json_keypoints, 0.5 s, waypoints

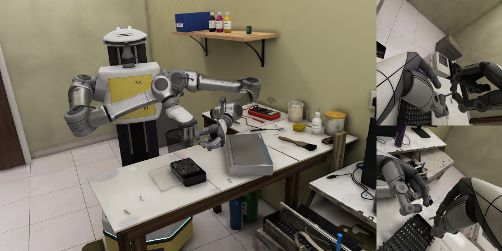R 613 196 161, 0 5 -100, 86 51 2, 0, tips 18 43 123, 19 59 124, 7 48 70, -11 45 62. L 601 232 153, 13 -97 -18, -92 -19 33, 5, tips 17 -35 123, 18 -66 124, 7 -47 79, -11 -44 71. Base. Camera 1689 17 649, -92 15 -36, 19 98 -6
{"right": {"points": [613.0, 189.7, 281.3, 603.9, 191.0, 161.2, 621.2, 201.1, 161.7], "thumb": [18.3, 42.9, 122.7], "index": [19.1, 59.3, 124.0], "middle": [7.1, 47.7, 69.8], "ring": [-10.5, 45.3, 62.3]}, "left": {"points": [585.3, 348.7, 174.9, 589.2, 229.4, 157.0, 612.4, 234.1, 148.6], "thumb": [17.1, -35.2, 122.8], "index": [18.3, -66.2, 124.1], "middle": [6.7, -46.7, 79.5], "ring": [-10.9, -43.6, 71.1]}, "base": [0.0, 0.0, 0.000]}

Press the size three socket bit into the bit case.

{"right": {"points": [613.0, 189.6, 281.4, 603.9, 190.9, 161.3, 621.2, 201.0, 161.8], "thumb": [18.3, 48.7, 120.4], "index": [20.1, 53.1, 121.2], "middle": [7.1, 47.8, 69.8], "ring": [-10.5, 45.3, 62.2]}, "left": {"points": [583.1, 366.4, 178.1, 586.9, 247.1, 160.1, 610.1, 251.8, 151.7], "thumb": [17.5, -35.0, 122.8], "index": [18.2, -66.4, 124.0], "middle": [6.6, -46.9, 79.9], "ring": [-10.9, -43.6, 71.2]}, "base": [-0.1, 0.0, 0.000]}
